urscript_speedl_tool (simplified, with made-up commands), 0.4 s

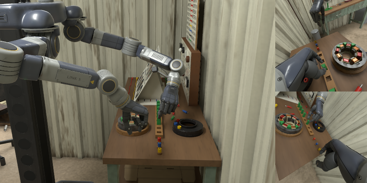R -15 465 903, 0 100 0, 85 0 53, 13, tips 15 27 124, 15 67 126, 6 43 74, -10 40 66, -21 39 60. L 95 515 1154, -34 94 2, 5 0 100, 10, tips 15 -29 124, 15 -65 125, 7 -44 74, -10 -41 66, -21 -40 59. Base. Camera 583, 0 33 94, 100 1 0

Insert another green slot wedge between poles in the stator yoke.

right: speedl(in_tool([0.000, 0.000, 0.000, 0.00, 0.00, 0.00]), a=5)
right: rq_move(222)
right: set_thumb([0.000, 0.000, 0.000])
right: set_index([0.000, 0.000, 0.000])
right: set_middle([0.000, 0.000, 0.000])
right: set_ring([0.000, 0.000, 0.000])
right: set_little([0.000, 0.000, 0.000])
left: speedl(in_tool([-0.008, 0.000, 0.018, 0.00, 0.00, 0.00]), a=5)
left: rq_move(230)
left: set_thumb([0.000, 0.000, 0.000])
left: set_index([0.000, 0.000, 0.000])
left: set_middle([0.000, 0.000, 0.000])
left: set_ring([0.000, 0.000, 0.000])
left: set_little([0.000, 0.000, 0.000])
set_base([0.000, 0.000, 0.000])
